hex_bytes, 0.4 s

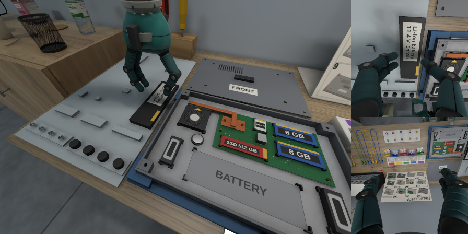R 468 -248 49, 0 100 0, -93 0 37, 126, tips 0 -75 146, 12 74 147, -12 74 147. L -51 187 261, 0 100 0, 92 0 -39, 48, tips 0 33 146, 12 -32 147, -12 -32 147. Base. Head 22 49. Camera 236, 0 75 66, 100 0 0

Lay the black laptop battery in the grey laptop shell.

8008008008008008000008008008008008008008008008008007FA9418008008009E2800800800800800800800800800800800800800800
